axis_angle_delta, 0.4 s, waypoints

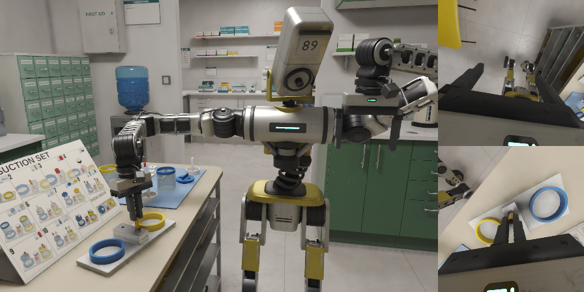R 381 -419 98, 4 10 -99, 87 -49 -1, 11. L 360 182 333, 0 0 -100, 0 -100 0, 110. Base. Camera 1141 3 520, -94 -21 -25, -22 98 -1

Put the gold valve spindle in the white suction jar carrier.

right position: 0.0 0.0 -0.8; rotation: -0.68 -0.64 0.37 0.8; gripper: 0.0
left position: 0.0 0.1 0.0
base: 0.1 0.0 0.0
